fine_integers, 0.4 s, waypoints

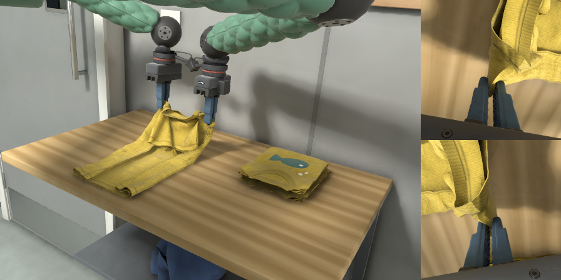R 851 -86 932, -8 0 -100, 100 1 -8, 5. L 854 89 939, -7 0 -100, -100 0 7, 8. Base. Camera -14 -658 1283, 78 51 -37, 56 -82 5
85084,-8565,93238,-21746,-21895,803,541,85383,8903,93897,21875,-21786,-812,782,0,0,0

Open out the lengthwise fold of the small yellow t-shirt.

89431,-8523,88659,-21577,-21736,1101,593,90077,8894,89123,21729,-21636,-1142,777,4,5,0
